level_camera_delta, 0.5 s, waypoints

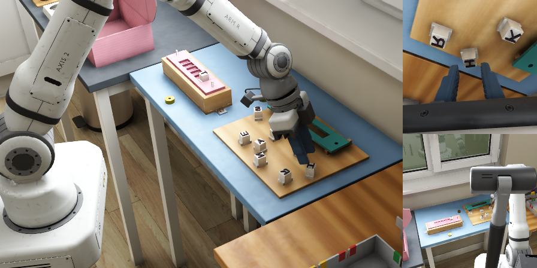R 150 812 1007, 31 94 -16, 44 1 90, 30. Camera 877, -5 59 80, 100 9 0

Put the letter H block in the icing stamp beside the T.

R510532495500493499500
